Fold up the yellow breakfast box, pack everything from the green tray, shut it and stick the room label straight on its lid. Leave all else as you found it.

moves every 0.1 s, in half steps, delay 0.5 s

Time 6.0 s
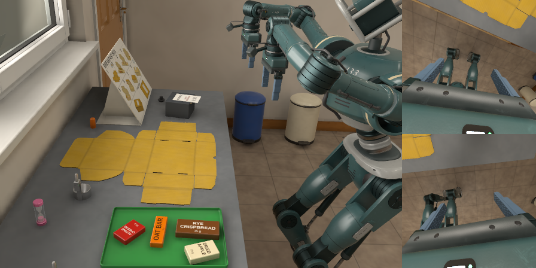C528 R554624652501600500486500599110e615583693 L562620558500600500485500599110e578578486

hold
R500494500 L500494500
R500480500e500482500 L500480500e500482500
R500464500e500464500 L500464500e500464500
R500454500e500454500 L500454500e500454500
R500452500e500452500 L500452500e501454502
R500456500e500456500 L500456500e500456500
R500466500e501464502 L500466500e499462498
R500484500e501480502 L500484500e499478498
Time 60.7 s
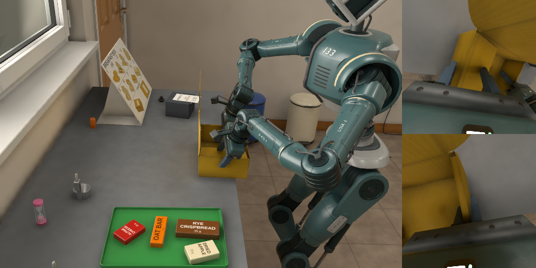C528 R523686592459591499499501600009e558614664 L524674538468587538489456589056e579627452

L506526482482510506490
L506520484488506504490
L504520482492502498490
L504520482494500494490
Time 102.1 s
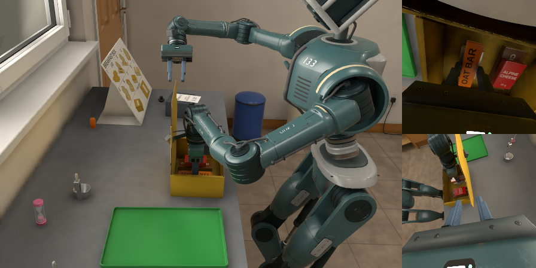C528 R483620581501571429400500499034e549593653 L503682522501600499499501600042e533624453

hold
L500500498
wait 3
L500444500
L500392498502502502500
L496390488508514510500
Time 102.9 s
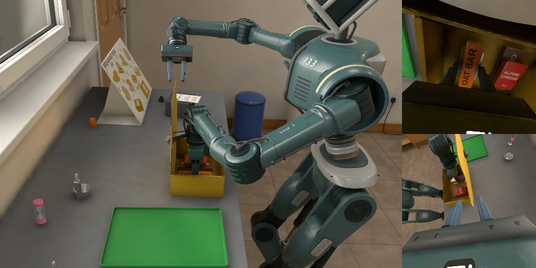C528 R483620581501571429400500499034e549593653 L503682522500600500500500600045e533624453

L492414478516528516500
L488434470526542522500
L488446464532552530503e549480407
L490452462534556532500
L490450464534558532500
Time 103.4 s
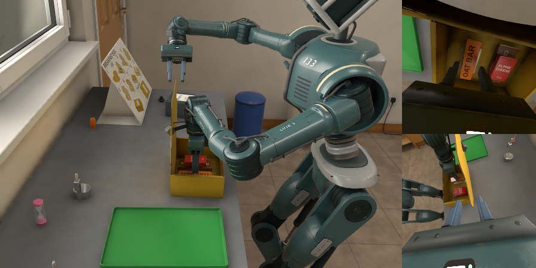C528 R483620581501571429400500499034e549593653 L503671522500600500500500600045e532620452

L490452464534558532500
R500508494 L490450462534558534500
R500538462 L492450462532558534500
R499570430500502498497 L494450462532558532500
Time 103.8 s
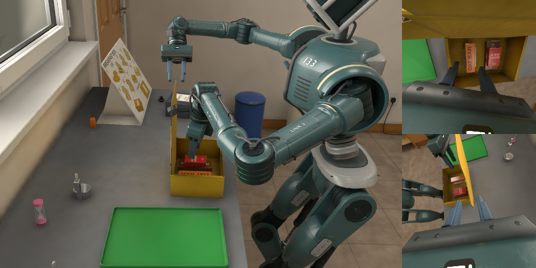C528 R483620581501571429400500499034e549593653 L501655516486597520530485594045e538614436

R499580422e472526474 L494450460534558532500
R501572428500502500496e476520476 L494448460534558534503
R501564436e476522474 L490452464534556532500
R501558442500500500486e476524472 L476458470530550528500
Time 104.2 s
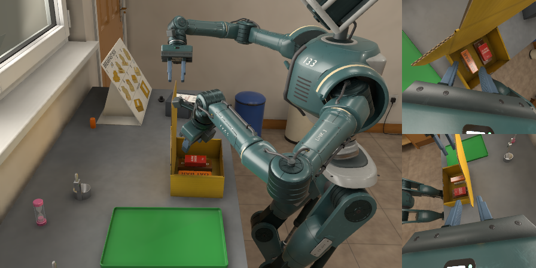C528 R483621580501571429400500499034e549593653 L499644507479583552571477566048e554613419

R500538464e484512482 L438470477518530518500
R500512488500500500482e494502494 L400482485506512508500
L388496493
L398516499
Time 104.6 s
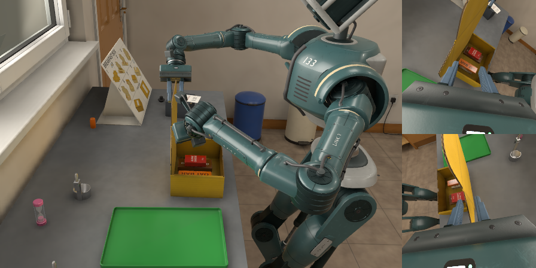C528 R483636565501571429400501500027e543598648 L498633499488563577596487525048e564613412

L438560509
L482594518e496530522
L518576510e524528490
L538536496e536516470
